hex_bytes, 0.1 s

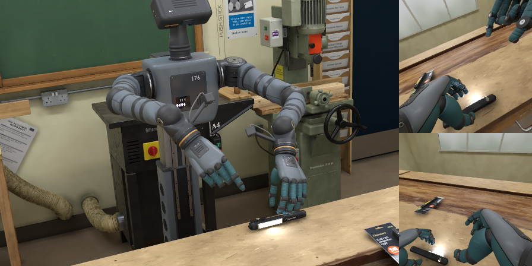R 45 540 1301, 53 82 21, 32 3 -95, 41, tips 15 8 124, 15 85 125, 6 44 74, -10 40 66, -22 39 60. L 156 657 1387, -29 94 -15, -30 5 95, 44, tips 15 -17 124, 21 -76 125, 4 -77 125, -12 -77 122, -27 -77 109. Camera 710, -2 30 95, 100 7 0

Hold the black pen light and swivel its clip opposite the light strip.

7FD8007FE80080080091B80080080080080080080080080080080080080080080080C81486D8087927F99C08017F4800800812800800814800800817800800820800
